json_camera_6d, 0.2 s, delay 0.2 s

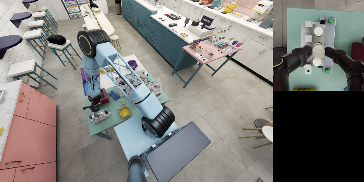R -443 226 973, -32 62 72, -42 -77 48, 21, tips 0 -24 175, 30 95 177, 0 21 178, -30 95 177. Base. Camera 1164, 0 -54 -84
{"arm": {"position": [-0.443, 0.226, 0.973], "rotation": [-0.849, 0.148, -0.508, -0.420, -0.772, 0.477], "gripper": 0.021, "thumb": [0.000, -0.024, 0.175], "index": [0.030, 0.095, 0.177], "middle": [0.000, 0.021, 0.178], "ring": [-0.030, 0.095, 0.177]}, "base": [0.000, 0.000, 0.000]}

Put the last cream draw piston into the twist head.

{"arm": {"position": [-0.444, 0.236, 0.990], "rotation": [-0.849, 0.147, -0.508, -0.419, -0.773, 0.476], "gripper": 0.006, "thumb": [0.000, -0.008, 0.169], "index": [0.030, 0.095, 0.177], "middle": [0.000, -0.004, 0.167], "ring": [-0.030, 0.095, 0.177]}, "base": [0.000, 0.000, 0.000]}
